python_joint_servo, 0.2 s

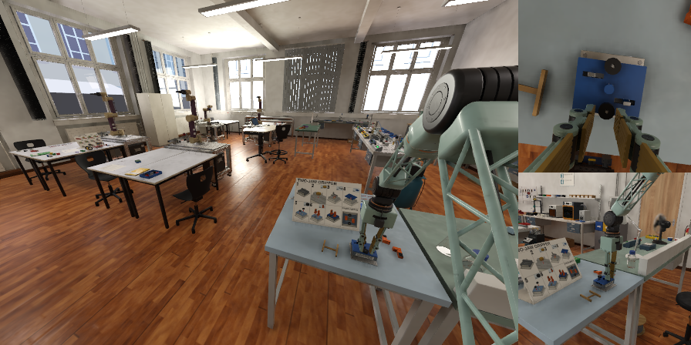R joints 10 44 96 0 39 -2, 836 -144 87, 0 0 -100, -15 -99 0, 31. Torso joints 143. Base. Camera 70 231 761, 90 21 -38, 23 -97 0
arm.servo_j([0.178, 0.766, 1.683, 0.004, 0.689, -0.027])
arm.gripper.move(0.031)
torso.move(0.143)
base.move(0.000, 0.000, 0.000)

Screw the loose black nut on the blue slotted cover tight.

arm.servo_j([0.178, 0.773, 1.684, 0.000, 0.683, -0.024])
base.move(0.000, 0.000, -0.001)
